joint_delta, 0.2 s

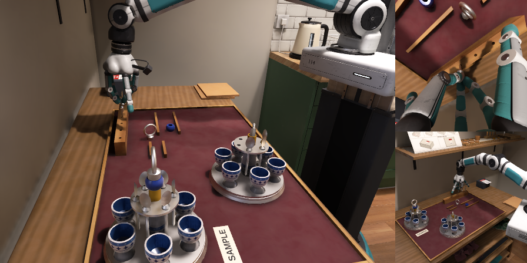R joints 20 67 45 1 61 -5, 773 -258 117, 10 -3 -99, 96 -26 10, 3, tips 0 -10 147, 104 -34 137, 7 8 147, -6 7 149, -104 -34 137. Torso joints 741. Base. Camera 937 601 431, -42 -79 -45, -89 45 4

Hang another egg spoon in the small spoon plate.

R501469510500521500497t500506497i499500500m497496498r505495496l501500500 B500500500
